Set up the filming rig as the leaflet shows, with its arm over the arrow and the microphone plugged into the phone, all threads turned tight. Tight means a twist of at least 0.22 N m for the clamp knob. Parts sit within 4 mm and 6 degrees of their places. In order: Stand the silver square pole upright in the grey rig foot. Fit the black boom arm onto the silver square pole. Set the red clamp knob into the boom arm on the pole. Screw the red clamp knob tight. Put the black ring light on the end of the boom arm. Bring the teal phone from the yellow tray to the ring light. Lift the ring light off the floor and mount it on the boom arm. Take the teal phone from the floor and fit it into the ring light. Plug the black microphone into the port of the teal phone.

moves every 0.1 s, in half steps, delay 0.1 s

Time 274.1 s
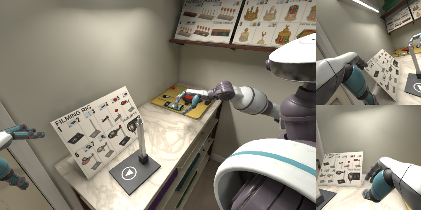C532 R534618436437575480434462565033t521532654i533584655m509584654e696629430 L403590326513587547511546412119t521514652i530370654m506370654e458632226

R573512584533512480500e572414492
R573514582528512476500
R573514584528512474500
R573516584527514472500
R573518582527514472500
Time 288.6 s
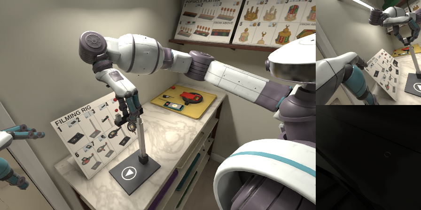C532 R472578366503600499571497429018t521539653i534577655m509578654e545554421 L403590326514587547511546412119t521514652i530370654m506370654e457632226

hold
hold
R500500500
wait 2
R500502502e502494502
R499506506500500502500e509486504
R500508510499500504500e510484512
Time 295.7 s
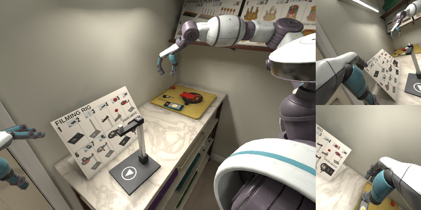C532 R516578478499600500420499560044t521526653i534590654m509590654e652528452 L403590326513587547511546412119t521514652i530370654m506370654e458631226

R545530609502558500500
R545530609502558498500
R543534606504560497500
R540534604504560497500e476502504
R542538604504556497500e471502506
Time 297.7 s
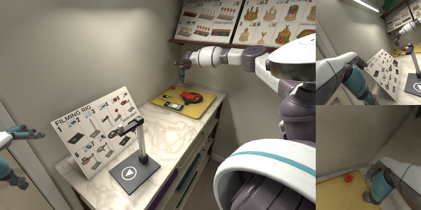C532 R555633573499600501504499600044t521526653i534590654m509590654e631560462 L403590326513587547511546412119t521514652i530370654m506370654e458631226

R501518506
hold
hold
hold
R500502500
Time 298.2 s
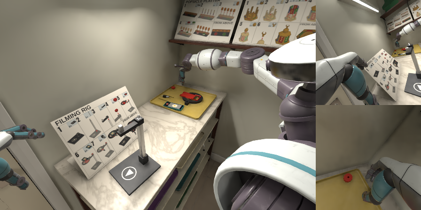C532 R555635574499600502504498600044t521526653i534590654m509590654e631562462 L403590326513587547511546412119t521514652i530370654m506370654e458631226

L504500499 B501501500
L510500498 B503502500
L513500495 B506504500
L517502493 B509505500
L521502492 B511507500
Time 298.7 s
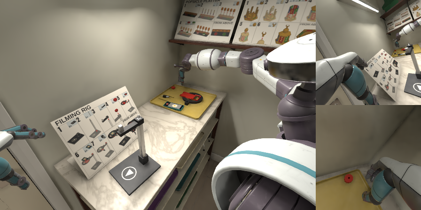C532 R552635575499600502504498600044t521526653i534590654m509590654e628562463 L404589326513587547511546412119t521514652i530370654m506370654e456633227

L523502492 B511508500
L527500491 B512508500
L528500489 B512508500
L529500490 B512508500
L525500491 B511508500
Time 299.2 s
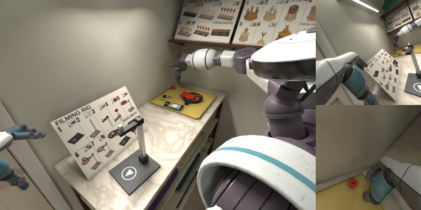C532 R545635577499600502504498600044t521526653i534590654m509590654e621562465 L403590326513587547511546412119t521514652i530370654m506370654e453637228

L521500492 B510506500
L517500493 B508505500
L515500495 B506504500
B504503500
hold
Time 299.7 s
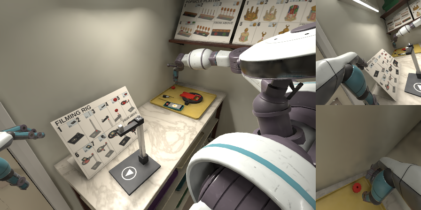C532 R541636579499600502504498600044t521526653i534590654m509590654e616562467 L403590326513587547511546412119t521514652i530370654m506370654e450639229

hold
hold
R496502499500500508500
R488506500499498518500
R480510500500498533500
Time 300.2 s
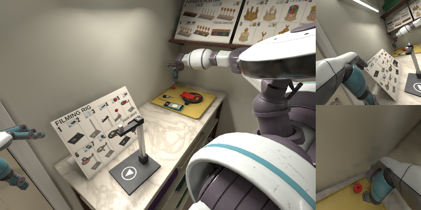C532 R539636579493600502503498600044t521526653i534590654m509590654e618563467 L403590326514587547511546412119t521514652i530370654m506370654e450639229

R473516499500496543500
R476520501498496543500
R480524500499498537500
R487528498501500524500
R495534497500500512500e510516500
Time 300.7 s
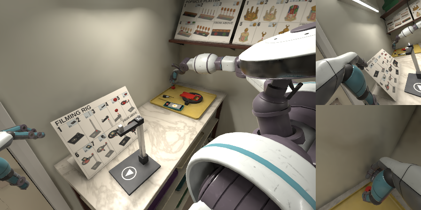C532 R532641579463593501501500600044t521526653i534590654m509590654e628571467 L403590326514587547511546412119t521514652i530370654m506370654e450639229

R497528496
R499520496
R502510489
R504504479
R506500468
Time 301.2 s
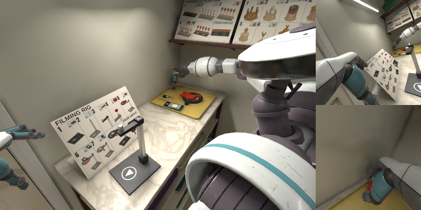C532 R532646576462592501501500600044t521526653i534590654m509590654e630572467 L403590326514587547511546412119t521514652i530370654m506370654e450639229

R507500462
R505498464
R503498473
R501492485
R500486498
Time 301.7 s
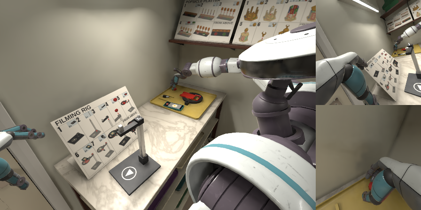C532 R533645568462592501501499600044t521526653i534590654m509590654e637570466 L403590326514587547511546412119t521514652i530370654m506370654e450639229

R501474504500498498500e496484501
R503468506500496492500e492476500
R511468506501494484500
R517478505501492473500
R521484504504488467500
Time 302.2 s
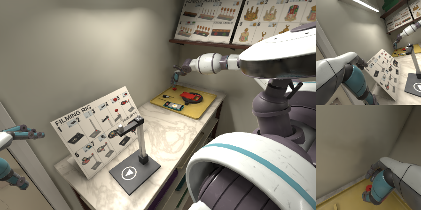C532 R536639570472596500497499600044t521526653i534590654m509590654e635565466 L403590326514587547511546412119t521514652i530370654m506370654e450639229

R523488502503486463500
R523492502503488465500
R516492501503492473500
R510496500501496484500
R506500501500498492500
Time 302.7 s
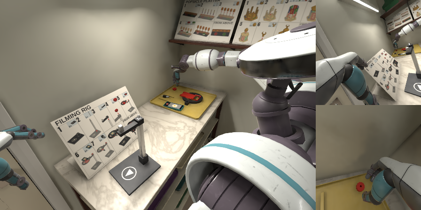C532 R542636570497600502488498599044t521526653i534590654m509590654e630561466 L403590326514587547511546412119t521514652i530370654m506370654e450639229

hold
hold
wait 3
R494506501500504500500
R488516502500510500500
R480528502500518498500e456502504
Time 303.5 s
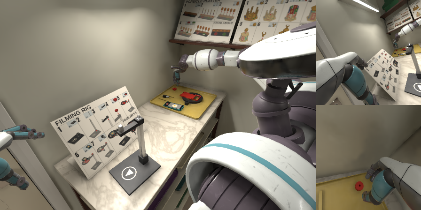C532 R541637570499600502490498599044t521526653i534590654m509590654e628561467 L403590326513587547511546412119t521514652i530370654m506370654e450639229

R476534503500522498500
R480534504500518500500
R488534502500512500500
R496530501
R498528500
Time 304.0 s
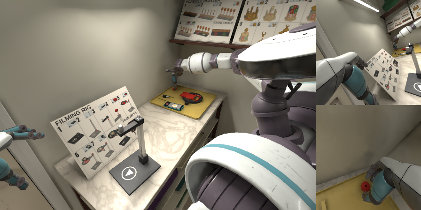C532 R537646571499600501504499600044t521526653i534590654m509590654e619565467 L403590326514587547511546412119t521514652i530370654m506370654e450639229

R502522500
R500514500
hold
R500502500
Rt500502500i500499500m500498500
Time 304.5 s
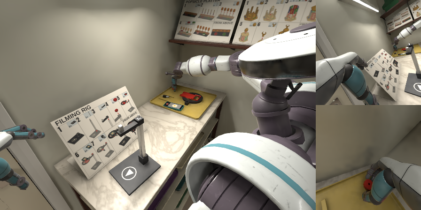C532 R537650571499600502504498600044t521526653i534590654m509590654e618566467 L403590326514587547511546412119t521514652i530370654m506370654e450639229

Rt500505500i500496500m500495500
Rt500508500i500492500m500492500
Rt500510500i500490500m500490500
Rt500500501i500501500m500499500
Rt500504499i499500500m500498499
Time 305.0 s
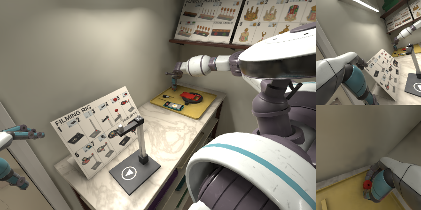C532 R537650571499600502504498600030t521533653i534582655m509583655e618566467 L403590326514587547511546412119t521514652i530370654m506370654e450639229

Rt501510497i499498499m500496498
Rt501514496i499494498m500493497
Rt501508498i500496499m500494498
R500492500t500509498i499494499m499492498
R500484500
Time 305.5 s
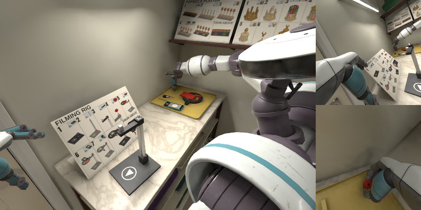C532 R537649571499600502504499600027t522535652i534583654m509583654e618566467 L403590326514587547511546412119t521514652i530370654m506370654e450639229

R500470500t500510498e500482500
R500462500t500511498m500494498e500478500
R498460500e500480500
R500470500
R500480500
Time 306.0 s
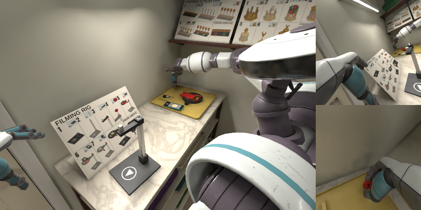C532 R537641571499600502504498600027t522534653i533582654m509582654e619562467 L403590326514587547511546412119t521514652i530370654m506370654e450639229

R500490500t500512497i500495499
Rm500494498
Rt500513497
Rm500493498
Rm500493497
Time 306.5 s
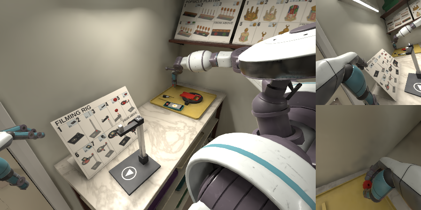C532 R537640571499600502504499600027t521535653i534582654m509582655e620561467 L403590326514587547511546412119t521514652i530370654m506370654e450639229

Rt501513496i499494498
Rt501514496m500492497
hold
hold
R496492489t501515496
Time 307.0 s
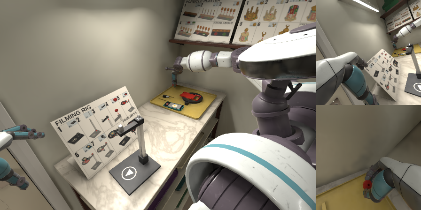C532 R537640571499600502504499600027t521535653i534581654m509582654e620561467 L403590326514587547511546412119t521514652i530370654m506370654e450639229

R491484473
R484472450
R481464430e525462493
R474456415
R472456406
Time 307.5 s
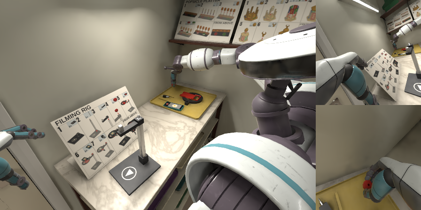C532 R533633557499600502504498600027t521535653i534582654m509582654e626554466 L403590326514587547511546412119t521514652i530370654m506370654e450639229

R469458402
R469460402e513462491
R469460402498500498500e506460491
R469458400498498498500e504464491
R468462398498496498500e505474493
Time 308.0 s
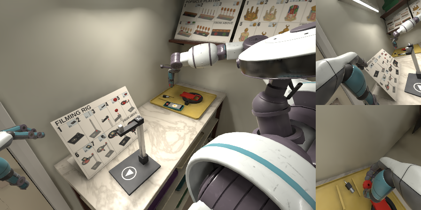C532 R525622531499600503504497600027t521535653i534582654m509582654e631545463 L403590326514587547511546412119t521514652i530370654m506370654e450639229

R469462400498492498500e502470491
R469462400496488499500e502470491
R468462398496484499500e504472491
R466460398498482500500e502474491
R469466400498478498500e500476492
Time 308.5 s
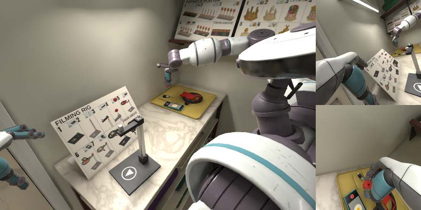C532 R517612504499600502492498600027t521535653i534582654m509582654e632538461 L403590326514587547511546412119t521514652i530370654m506370654e450639229

R469464400498476498500e499476492
R466464398498476498500e497476493
R466464398498478500500e492474491
R468466398498478500500e488476492
R468464398498476500500e488476492
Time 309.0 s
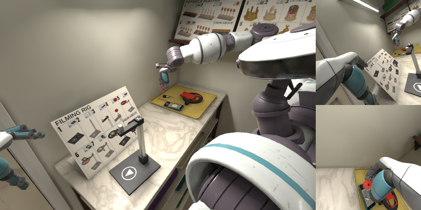C532 R509603478499600502472497596027t521535653i534582654m509582654e631531459 L403590326514587547511546412119t521514652i530370654m506370654e450639229

R468464398498476498500e482472491
R469468400498476498500e476472490
R469466400498476500500e473472489
R468468398498476500500e471474489
R468468398498476500500e468480492
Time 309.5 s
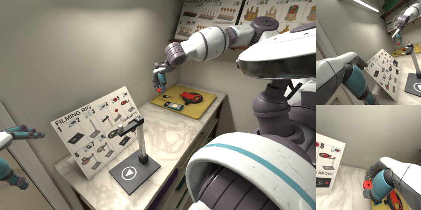C532 R501594451499600502452498588027t521535653i534582654m509582654e625524456 L403590326514587547511546412119t521514652i530370654m506370654e450639229

R468468398498476500500e464502503
R469466400498476500500e462504503
R469470402498474498500e458492496
R469470400498472500500e459480489
R468468396498470500500e459476487
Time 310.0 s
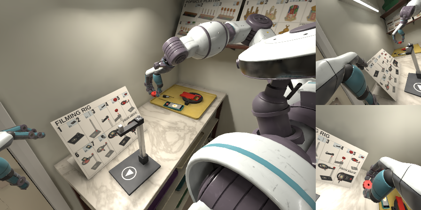C532 R493586424499600502433498574027t521535653i534582654m509582654e615521455 L403590327514587547511546412119t521514652i530370654m506370654e450639229

R468468398498468500500e457478486
R469474400498466500500e455482486
R470474404498466500500e457484488
R471476410498464500500e459490489
R474478415498462500500e464496491
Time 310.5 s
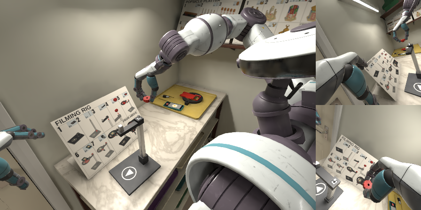C532 R485579398499600502414498550027t521535653i534582654m509582654e603515451 L403590326514587547511546412119t521514652i530370654m506370654e450639229

R475482423498462500500e466502494
R477482431498462502500e469504496
R480488439498466500500
R482490446498470500500
R486494458498478500500
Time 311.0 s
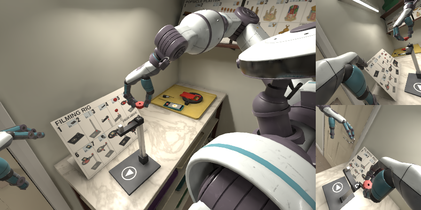C532 R480575379499600502402499520027t521535653i534582654m509582654e594516449 L403590326513587547511546412119t521514652i530370654m506370654e450639229

R490496471498486502500
R495500485
hold
hold
hold
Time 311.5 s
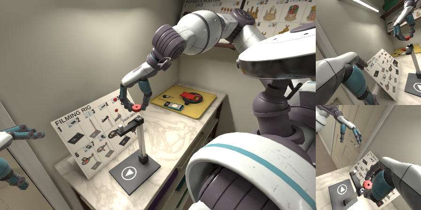C532 R479575375498600501401498514027t521535653i534582654m509582654e592517449 L403590326514587547511546412119t521514652i530370654m506370654e450639229

Ri499493499m499491497
hold
hold
R502502500
R502508500
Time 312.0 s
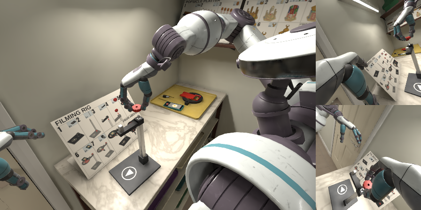C532 R479575375498600501401498514027t521535653i534581654m508582654e592517449 L403590326514587547511546412119t521514652i530370654m506370654e450639229

R502514500500498500500
R502516500
R502518502498498500500
R502518500
R500518500e498502500
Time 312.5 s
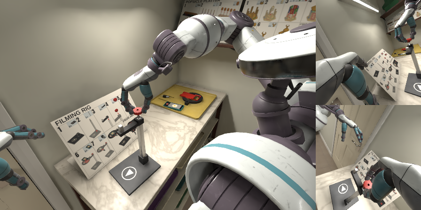C532 R479579375498600500401498513027t521535653i534581654m508582654e592520451 L403590326514587547511546412119t521514652i530370654m506370654e450639229

R500516500
hold
hold
hold
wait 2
R500504500494500503500
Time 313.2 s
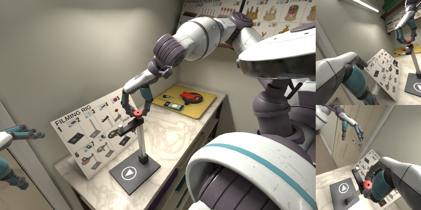C532 R479581375498600500401498513027t521535653i534581654m508582654e592520451 L403590326514587547511546412119t521514652i530370654m506370654e450639229

R500508500491506506500
R502506502495530505500
R502502500498558502500
R501502494502580500500e446424439
R499502492502594500500e425412417
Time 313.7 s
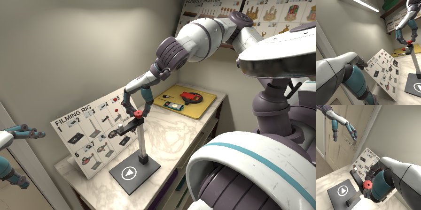C532 R480582376494600496408496540026t521535653i534581655m508582654e587513446 L403590327513587547511546412119t521514652i530370654m506370654e450639229

R497504494504604499500e410410399
R497504496504612499500
R499504496506616499500e393440386
R497504496506616497500t502514497i499493498e398456389
R497504496506614497500
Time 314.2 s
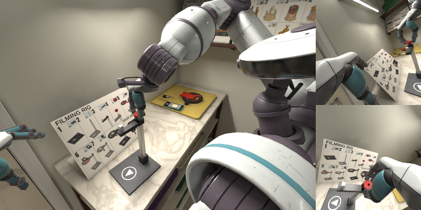C532 R479582375492600503482495598026t521535653i534581655m508582654e564496420 L403590326513587547511546412119t521514652i530370654m506370654e450639229

R497504496506610497500e408520442
R498502498504594497500e422544476
R498504500502570498500
R500504500502552498500e479470441
R500504498504538497500e498436415
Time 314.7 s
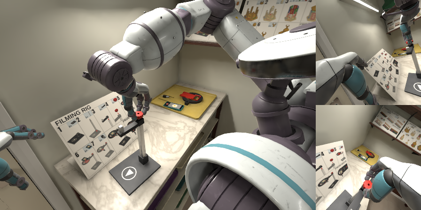C532 R479582375497600509559495580026t521535653i534581654m508582654e550498409 L403590327514587547511546412119t521514652i530370654m506370654e450639229

R499502494502522500500
hold
R499504504
hold
hold
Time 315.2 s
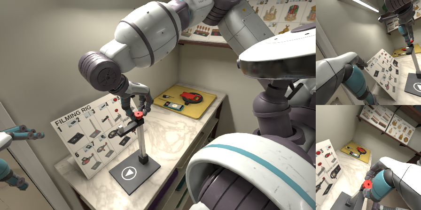C532 R479582375499600510570494571026t522535653i534582654m508582654e550493402 L403590327514587547511546412119t521514652i530370654m506370654e450639229

hold
hold
hold
hold
Rt500507498i499495498m500495498
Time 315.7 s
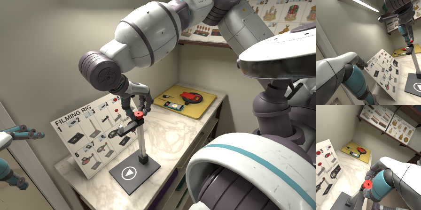C532 R479582374499600510570494571026t522535653i534582654m508582654e550493402 L403590326513587547511546412119t521514652i530370654m506370654e450639229

Rt500501500i500499500m500499500
Rt500499500i500501500m500501500
hold
Ri500501500m500501500
Rt500499500i500502500m500501500
Rt500496500i500505500m500505500
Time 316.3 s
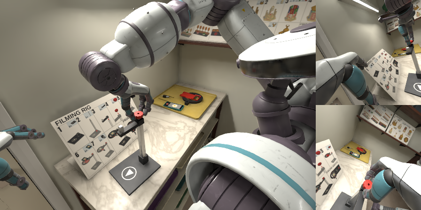C532 R479582374499600510570494571030t522533653i534584654m508583655e550493402 L403590326514587547511546412119t521514652i530370654m506370654e450639229

Rt500494500i500506500m500506500
Ri500504500
Ri500501500m500502500
R500498500498488498500e503510516
R498496502491462496500e504544564
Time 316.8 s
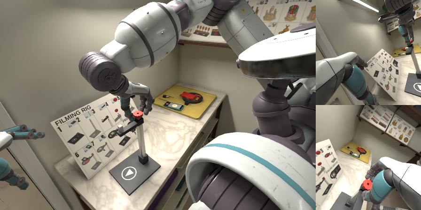C532 R479582374499600510569494572042t522527653i534589654m508589655e550494403 L403590326514587547511546412119t521514652i530370654m506370654e450639229

R497496507487436496500e514564593
R498498511487416496500
R501498506493402497500
R502496500498396500500
R503498495498394502500e569522572
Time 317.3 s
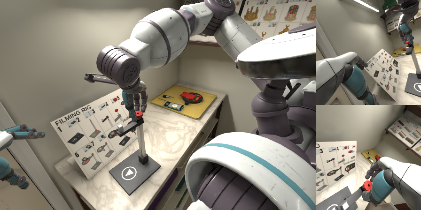C532 R478582375501600502507498600042t522527653i534589654m508589655e558505424 L403590327514587547511546412119t521514652i530370654m506370654e450639229

R502498500498394502500
R503498504498394500500e583544584
R503500504498394500500
R502498502496396503500e585572586
R502500502496400503500m501499500
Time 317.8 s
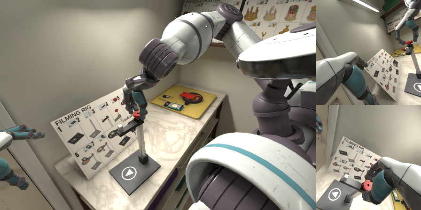C532 R479581375501600503422500563042t522527653i534589654m508589655e578517445 L403590326514587547511546412119t521514652i530370654m506370654e450639229

R500498502496404503500e568584567
R500500502496410501500
R498498502496414501500
R498498502496416501500
R498500502496418501500e503578526
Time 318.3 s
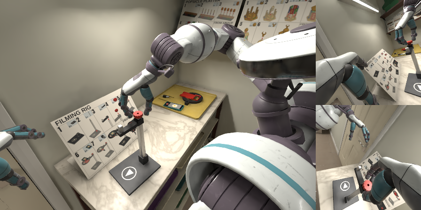C532 R479581375500600503401501484041t522527653i534589654m509588655e588539458 L403590326513587547511546412119t521514652i530370654m506370654e450639229

R496500503496418501500
R496500503496416499500
R496502503498414498500
R496500501498408498500e431568489
R498500498498400498500
